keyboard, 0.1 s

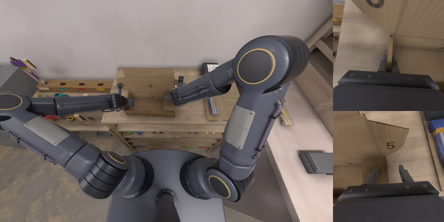R 62 596 437, 3 82 57, 100 0 -6, 59. L -247 672 459, 2 83 55, 100 1 -5, 9. Base. Head 1 60. Camera 694, 0 86 50, 100 0 0

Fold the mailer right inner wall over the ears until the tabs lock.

R> a3 f9 k1 L> x9
